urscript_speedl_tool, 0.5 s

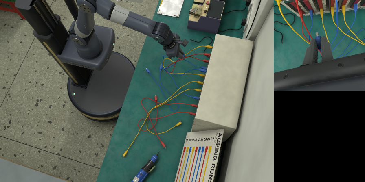R 82 1242 676, 44 90 -5, -12 0 -99, 11. Base. Camera 2248, -11 92 37, 99 11 0

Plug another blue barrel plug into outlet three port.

speedl(in_tool([0.124, 0.021, 0.097, -0.14, -0.01, 0.28]), a=5)
rq_move(255)
set_base([0.000, 0.000, 0.000])
